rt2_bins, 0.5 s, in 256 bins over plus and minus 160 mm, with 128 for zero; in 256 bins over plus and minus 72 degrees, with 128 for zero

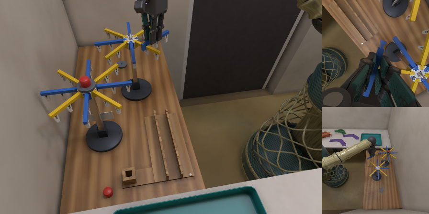R 837 -301 1095, 0 1 -100, 41 -91 -1, 11. Base. Camera 1056 314 1497, -24 -60 -76, -93 37 0

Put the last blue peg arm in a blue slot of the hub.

0 113 40 111 127 129 75 255 128 128 128
